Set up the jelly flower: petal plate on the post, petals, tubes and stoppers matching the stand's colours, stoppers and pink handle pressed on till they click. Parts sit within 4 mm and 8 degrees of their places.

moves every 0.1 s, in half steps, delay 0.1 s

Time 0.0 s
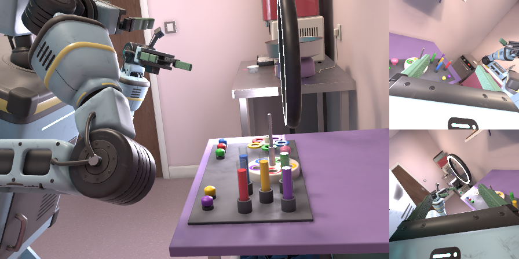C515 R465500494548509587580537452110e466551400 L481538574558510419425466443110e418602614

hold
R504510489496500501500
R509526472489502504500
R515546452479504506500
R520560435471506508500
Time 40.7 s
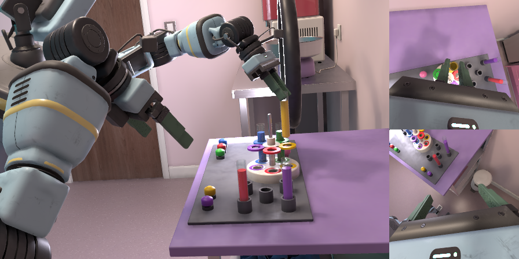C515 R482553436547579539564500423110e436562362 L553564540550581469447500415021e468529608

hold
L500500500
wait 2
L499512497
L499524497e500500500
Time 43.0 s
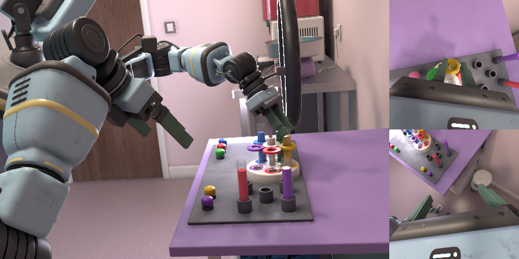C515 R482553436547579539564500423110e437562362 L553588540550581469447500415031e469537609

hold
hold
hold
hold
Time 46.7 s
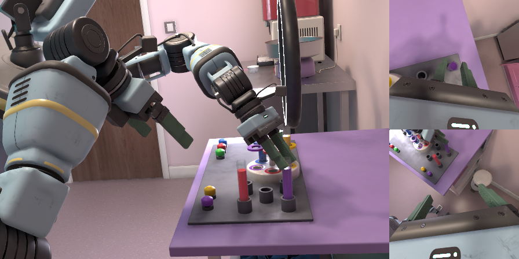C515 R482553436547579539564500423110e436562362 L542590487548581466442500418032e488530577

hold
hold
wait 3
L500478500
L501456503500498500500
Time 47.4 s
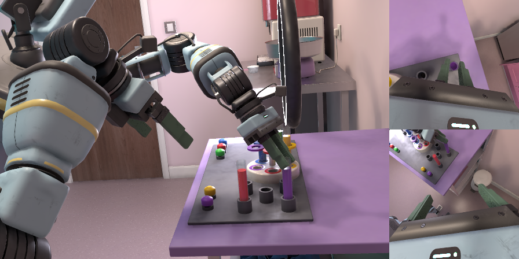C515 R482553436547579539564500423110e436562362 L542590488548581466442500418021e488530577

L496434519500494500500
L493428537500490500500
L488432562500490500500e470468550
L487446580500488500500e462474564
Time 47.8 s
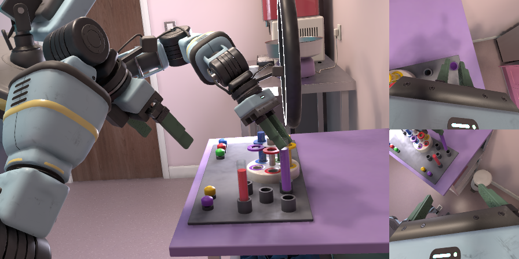C515 R482553436547579539564500423110e436562362 L541576493550581469447500415021e483523583

L486456591500488500500e458486571
L485462592500488500500e455494571
L484468594500488500500e452498569
L483472596502488501500
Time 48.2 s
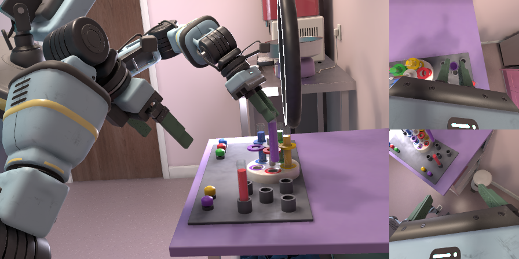C515 R482553436547579539564500423110e436562362 L538566513553581473454500411021e473522599

L482478598501488503500
L483484596500488500500
L485492588500490500500
L487502576500490500500
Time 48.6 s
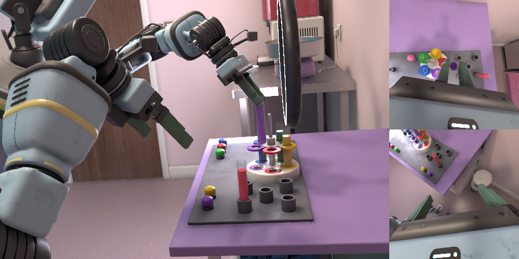C515 R482553436547579539564500423110e436562362 L534562534555581478463500407021e462526613

L492512551500492500500
L496518528502496501500
L499514511502498501500
hold
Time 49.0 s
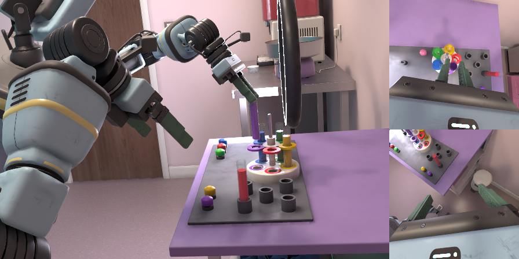C515 R482553436547579539564500423110e436562362 L533564544555581480467500406021e458529617

hold
hold
hold
L499510497
L497522496503500499500e501498498
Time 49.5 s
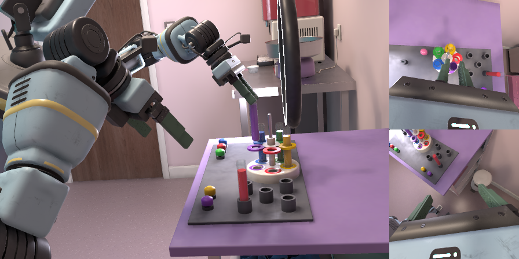C515 R482553436547579539564500423110e436562362 L533565543555581481467500406021e458530617

L499530497
L499534497501500498500
L500548500
L499562502
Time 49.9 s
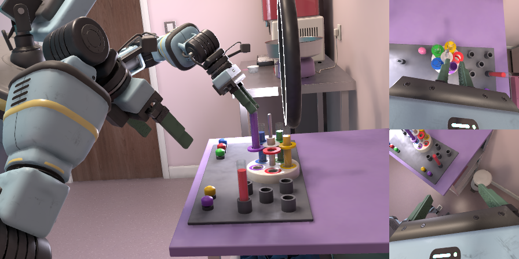C515 R482553436547579539564500423110e437562362 L533574543556581482467502406021e459532617

L499558502
L500552500
L500544500e502508501
L500534500
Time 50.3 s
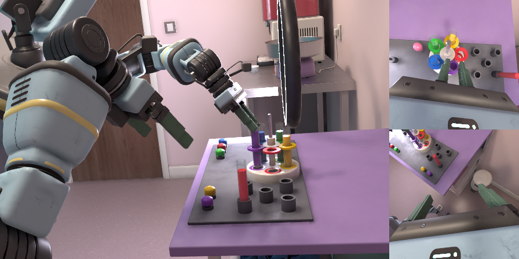C515 R482553436547579539564500423110e437562362 L532585543556581481467501406021e459535618

L500518500
hold
hold
L500502500500500500510
hold
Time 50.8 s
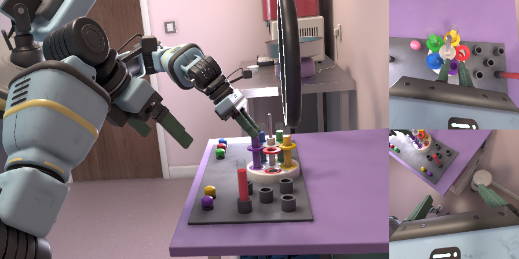C515 R482553436547579539564500423110e437562362 L532588543556581481467501406021e459536618

hold
hold
hold
hold
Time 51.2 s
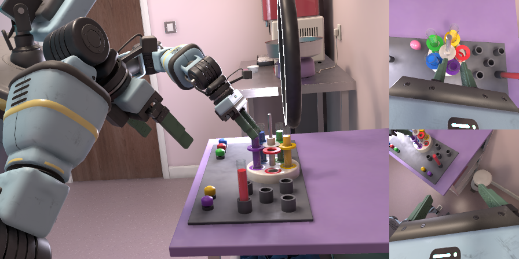C515 R482553436547579539564500423110e437562362 L532588543556581481467501406031e459536618

hold
hold
hold
L500476500
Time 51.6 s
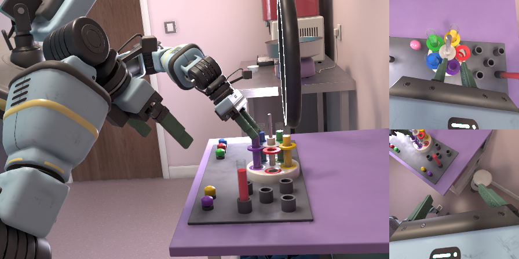C515 R482553436547579539564500423110e437562362 L532588543556581481467501406031e459536618

L497452496500500500504
L494438474500506500500
L488440447499512502507
L482458421499514502500e533460461
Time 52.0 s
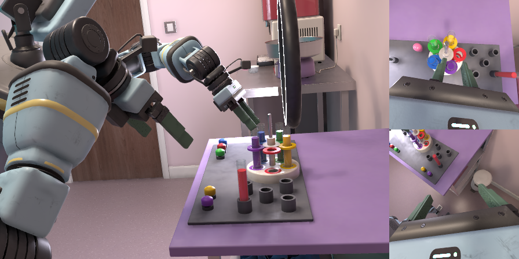C515 R482553436547579539564500423110e437562362 L531578539555581480464501407040e461532615

L477480402499514502505
L474494396500514500500
L474502396500514500500
L474508396499514502500e548474431
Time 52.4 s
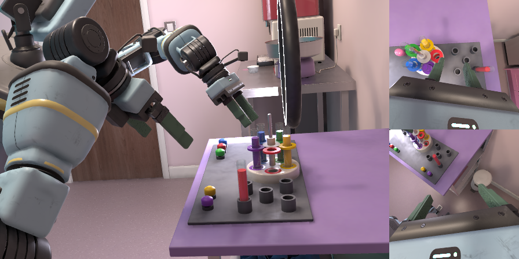C515 R482553436547579539564500423110e437562362 L526574518552581474454501411046e471525603

L476512399499514502500
L478514408499514502500
L481520420499512502500
L486520444500508500500
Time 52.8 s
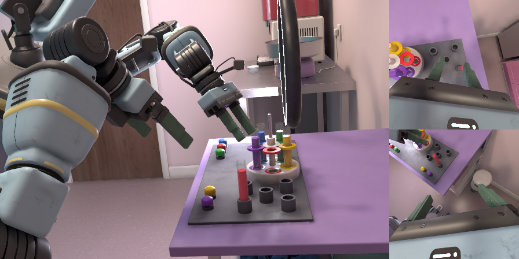C515 R482553436547579539564500423110e436562362 L521576498548582469446500416046e480522589

L491518467498506499500
L496510486
hold
hold
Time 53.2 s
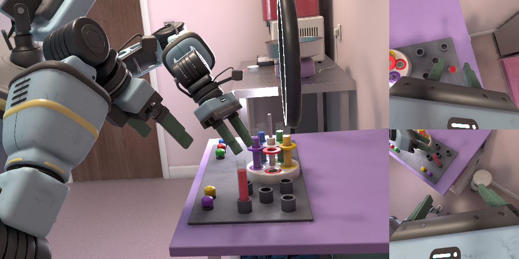C515 R482553436547579539564500423110e436562362 L519580491547582467443500418046e482523585

hold
hold
L496516500502500501495e502500497
L493534501502500501490e505508496
L493540501e506516497
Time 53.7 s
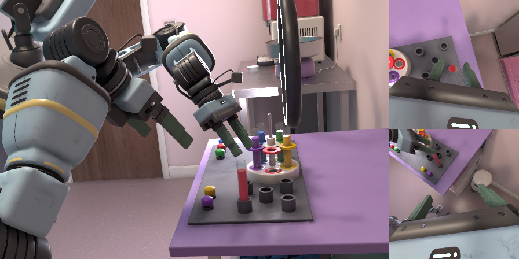C515 R482553436547579539564500423110e436562362 L519582491547582467443500418037e483523585

L495540502e506518501
L497530501
L497522501
hold
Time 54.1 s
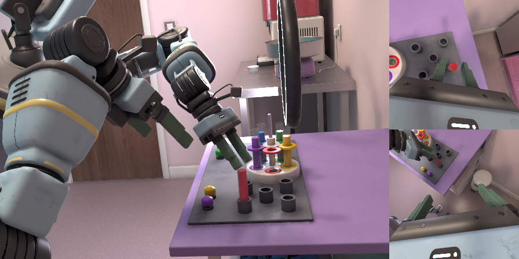C515 R482553436547579539564500423110e436562362 L518590491547582467443500418036e484527584

L500504500500500500497
hold
L500500500500500500485
hold
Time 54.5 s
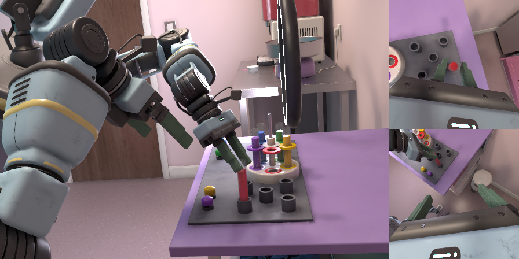C515 R482553436547579539564500423110e436562362 L518590491547582467443500418022e484528584

hold
hold
L500500500500500500495
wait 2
L500476500
L503450504500498500500
L511430518500494500500e481466517
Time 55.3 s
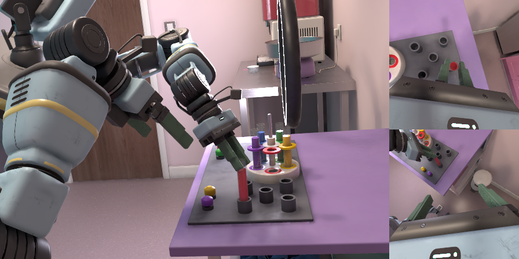C515 R482553436547579539564500423110e436562362 L518587491547582467443500418021e483525585

L521422537500488500500e475464525
L533430560500486500500e469474540
L542442576500486500500e465488549
L547454584500486500500e467500550
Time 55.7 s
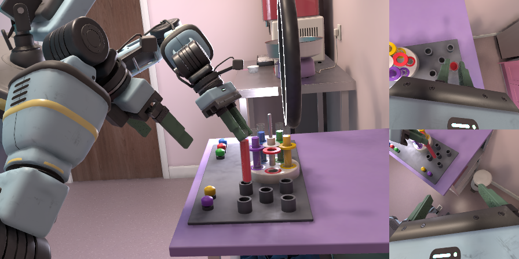C515 R482553436547579539564500423110e436562362 L523572501550582471450500413021e477520593

L550458587500486500500e468506549
L550464590501486498500e468504544
L549476589501486498500e471508539
L545486583500486500500e477514533
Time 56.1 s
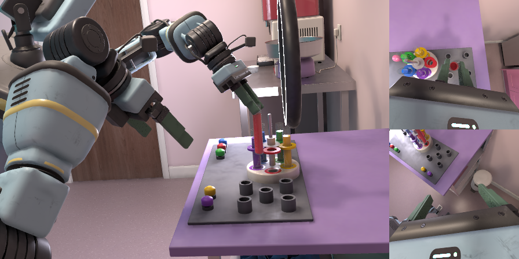C515 R482553436547579539564500423110e436562362 L534563520553582477459500409021e470521603

L539498573500488500500e485516523
L527510550500492500500e488510516
L515518527500494500500e495508509
L506514510
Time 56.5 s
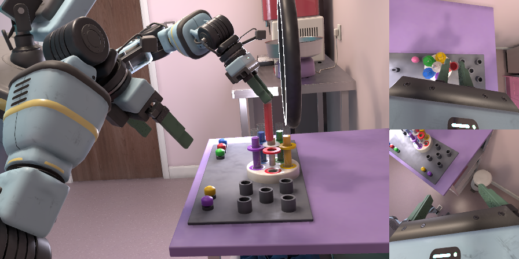C515 R482553436547579539564500423110e436562362 L542563534554582480466500406021e467524607

hold
hold
hold
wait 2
L501510498
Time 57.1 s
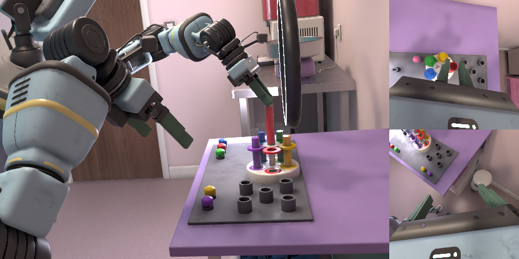C515 R482553436547579539564500423110e436562362 L542565534554582481467500405021e467524608

L499522497
L498530499
L500536500503500499500
L500550500
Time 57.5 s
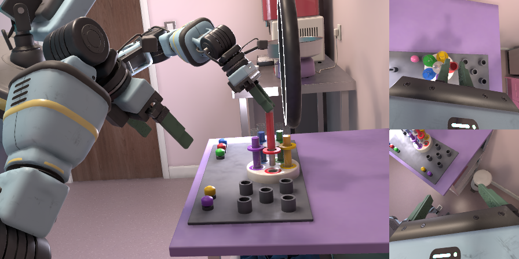C515 R482553436547579539564500423110e436562362 L542571534555582482467501406021e468527608

L500560500500500500500
L499560502
L500552500
L500542500e502508501
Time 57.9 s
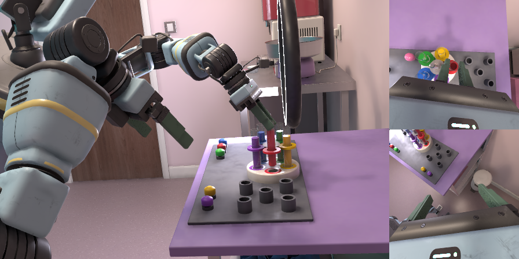C515 R482553436547579539564500423110e436562362 L542583534554582481467500406021e469532608

L500532500
L500518500
hold
hold
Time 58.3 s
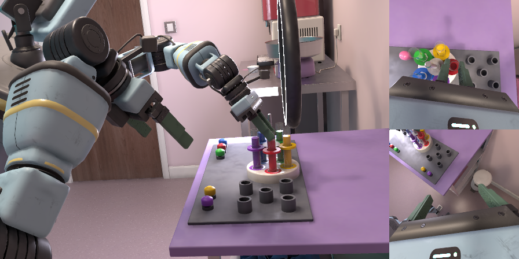C515 R482553436547579539564500423110e437562362 L542588534555582481467500406021e469532608

L499500502500500500510
hold
L500500500
hold
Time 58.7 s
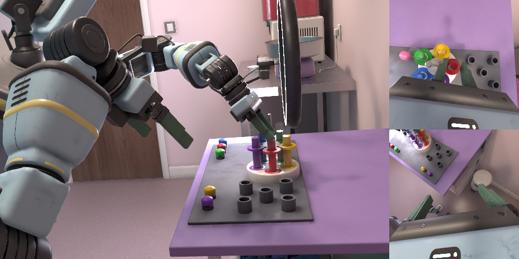C515 R482553436547579539564500423110e437562362 L542588534555582481467500406031e469533608

hold
hold
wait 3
L500478500
L495454502500500500504
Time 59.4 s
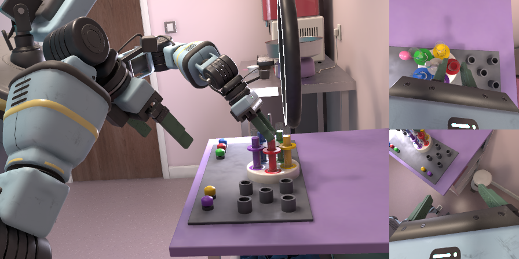C515 R482553436547579539564500423110e437562362 L542587534554582481467500406031e469532608

L476436510500496500500
L455436523501492503509
L438460545501490503500
L429490566501490503506e434512557
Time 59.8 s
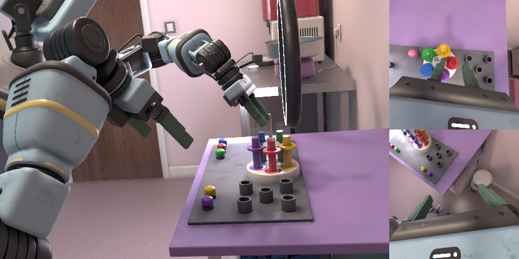C515 R482553436547579539564500423110e437562362 L535575538555582484471500404040e462530614

L429514577501490503500
L433524579501490503505
L436532581501488503500
L440538583501488503500
